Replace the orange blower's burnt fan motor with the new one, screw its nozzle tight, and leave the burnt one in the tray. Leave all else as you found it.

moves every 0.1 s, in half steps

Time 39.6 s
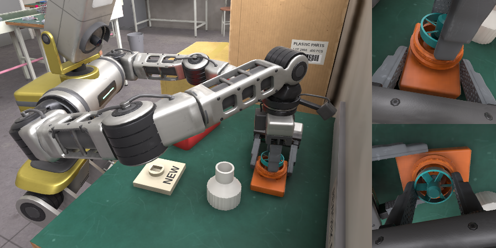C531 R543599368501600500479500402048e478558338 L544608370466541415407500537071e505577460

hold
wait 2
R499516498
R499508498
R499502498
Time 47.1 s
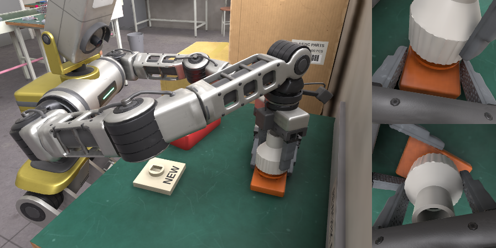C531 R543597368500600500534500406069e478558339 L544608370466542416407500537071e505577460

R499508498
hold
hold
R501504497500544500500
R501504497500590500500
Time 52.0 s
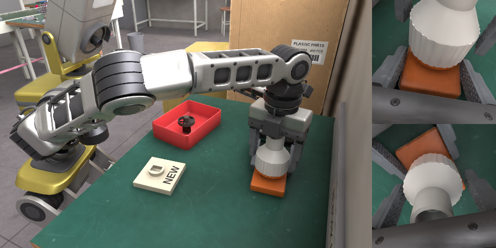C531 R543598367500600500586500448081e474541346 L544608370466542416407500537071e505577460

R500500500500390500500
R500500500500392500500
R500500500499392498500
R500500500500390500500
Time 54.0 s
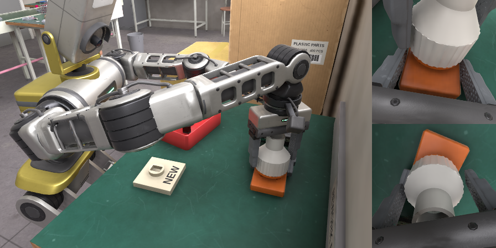C531 R543598367500600500405500468081e477553339 L544608370466542416407500537071e505577460

R500498500500390500500
R500500500500390500500
R500500500500392500500
R500500500500392500500
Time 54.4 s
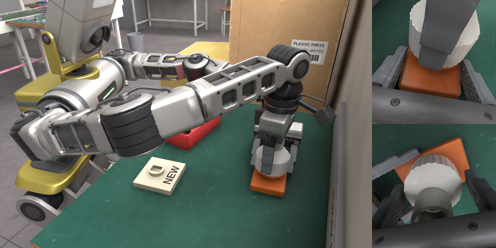C531 R543598367500600500457500410081e477555339 L544608370466542416407500537071e505577460

R500500500500392500500
R500500500498394501500e501500502
R500500500498412501500
R501500502500438500500
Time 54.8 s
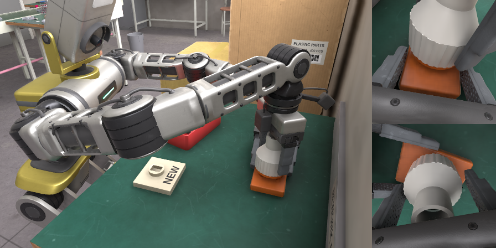C531 R543598367500600500525500403081e478556339 L544608370467542416407500537071e505577460

R500500500500466500500
hold
hold
R500500500500500500480
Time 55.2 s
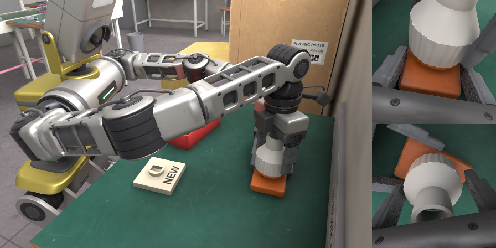C531 R543598367500600500534500406080e478556339 L544608370466542416407500537071e505577460

hold
hold
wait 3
R500500500500546500500
R500500500500592500500
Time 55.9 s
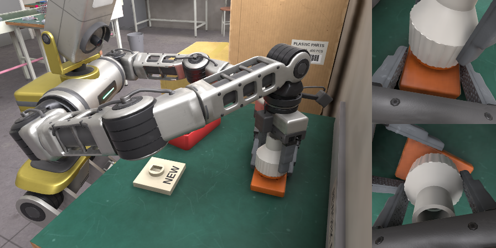C531 R543598368500600500523500403069e478556339 L544608370467542416407500537071e505577460

R500500500500610500500
R502500499500610500500
R501500497500610500500
R501500497500610500500e494488502
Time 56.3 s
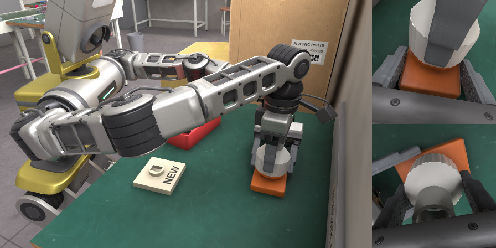C531 R543598368500600500445500416069e478556339 L544608370467542416407500537071e505577460

R499500498500610500500
R499502498500610500500
R501502497500610500500
R501502497498610501500
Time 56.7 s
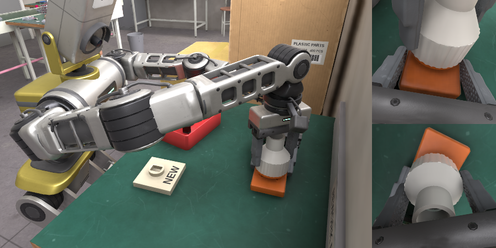C531 R543598368500600501402500482069e477554339 L544608370467542416407500537071e505577460

R499502498498612501500
R499502498498612501500e495484504
R499500498500610500500
R499500498498610501500
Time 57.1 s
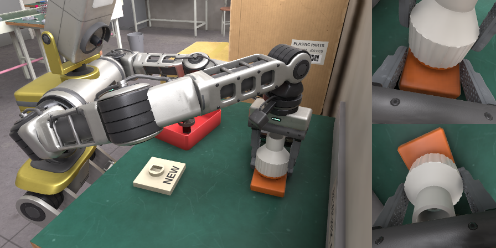C531 R543598368500600501419500559069e476551340 L544608370467542416407500537071e505577460

R499500498498610501500 L501500502
R499500498498610501500
R499500498498610501500
R499500498498610501500
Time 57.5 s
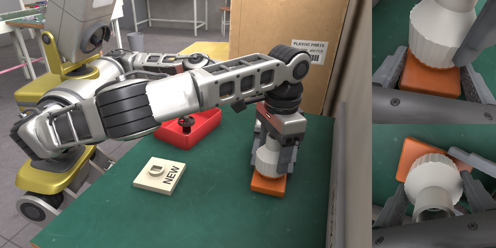C531 R543598367500600501487499599069e476549341 L544608370466542416407500537071e505577460

R499500498498610501500e495484509
R499500498498612501500
R500500500498612501500
R500500500498610501500
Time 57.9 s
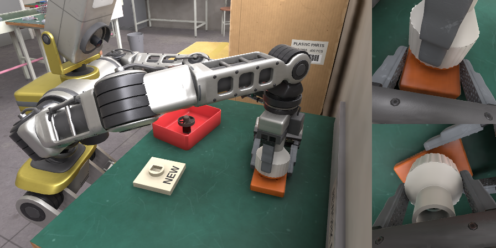C531 R543598367500600500564500577069e475547342 L544608370466542416407500537071e505577460

R500500500500610500500
R499500498500610500500
R499500498500612500500
R502500499500616500500
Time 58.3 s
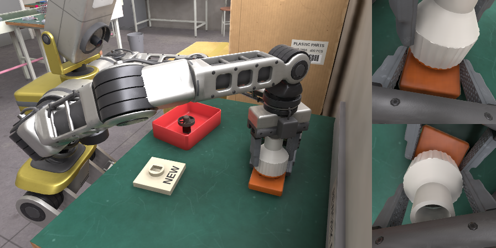C531 R542598367500600500599500510070e474544343 L543608371464542417408500539071e505578459

R503500501500618500500
R503500503502614499500 L501500493500494500500
R505500502501604497500
R504500500499588498500 L500500494
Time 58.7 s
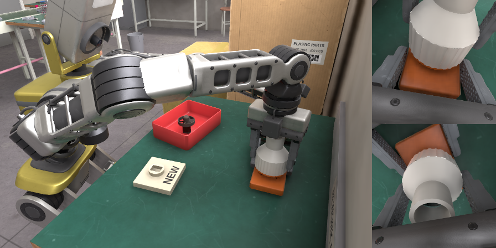C531 R542599367499600500579501439070e474542345 L544608371466542416407500538071e505577460

R506500500499572498500
R510500502501562497500
R514502503500548496500e498488516
R514504503500534494500e495476530
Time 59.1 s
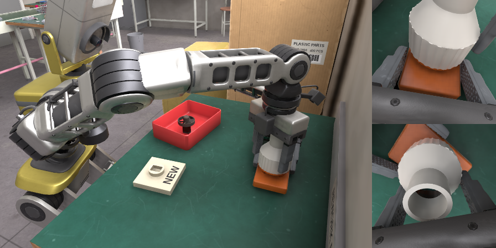C531 R541598367497600500549502413066e473540347 L546608371468543415406499535071e506577461

R516504502500522494500e496480528
hold
R520504500501510493494
hold
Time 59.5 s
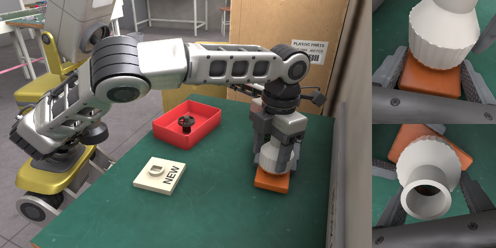C531 R540598367496600500543502410064e473537350 L546608372469542415406499534071e506577461

R520504502499508492500
hold
hold
hold
R518504501501508491517
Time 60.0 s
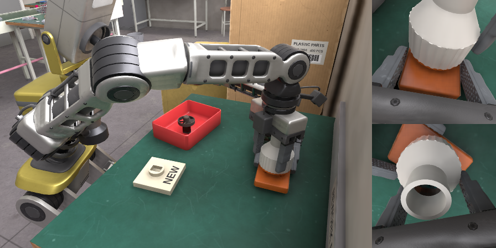C531 R540598367497600500543501410064e473537350 L546608372469542415406499534071e506577461

hold
hold
R506502504499504498500
R503500501500482500500e501508493
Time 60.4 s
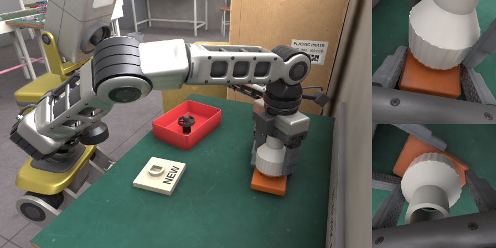C531 R543599367500600500541500409081e473538350 L544608370467543416407500536071e506576461

R500500500500442500500e505524472
R499500498499416498500
R499498498499408498500
R500498500500416500500
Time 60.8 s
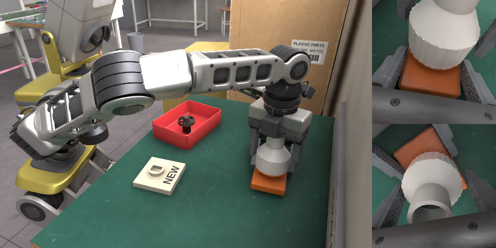C531 R543598367500600500581500442081e474541346 L544608370467543416407500536071e506576461

R500500500500434500500
R500500500500458500500
R500498500500482500500
hold
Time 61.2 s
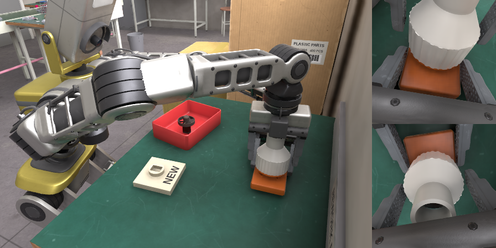C531 R543598367500600500596500472081e474543344 L544608370467543416407500536071e506576461

R500500500
R500500500500500500479
hold
hold
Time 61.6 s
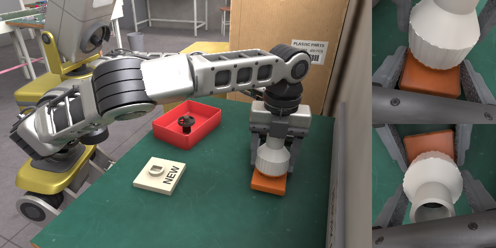C531 R543598367500600500596500472069e474543344 L544608370467543416407500536071e506576461

hold
R500500500500518500500
R500500500500548500500
R502500499500566500500
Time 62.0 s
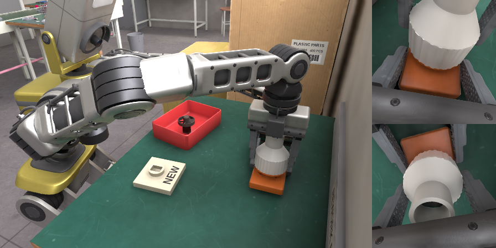C531 R542598368499600500589501455070e474542345 L543608370465543416408499538071e505577460

R506500498499562498500
R506500498499542498500
hold
R508502499502514499500
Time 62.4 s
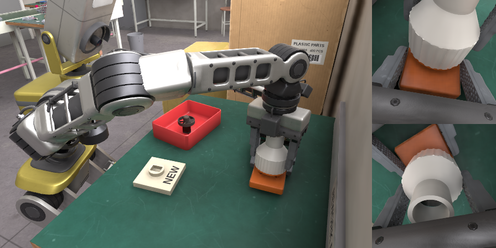C531 R542598367499600500579500438069e474541345 L544607371465542416408499538071e505577459

hold
hold
R508502499501510497522
hold
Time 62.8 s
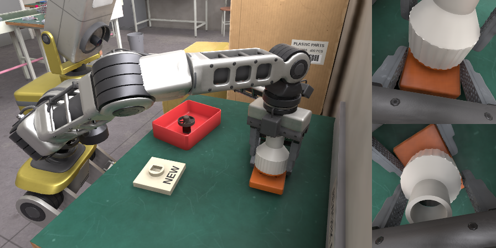C531 R543598367500600500577500437088e474542345 L544608370466542416407500538071e505577459

R505502502501510497500
hold
L500500500498500501523
hold
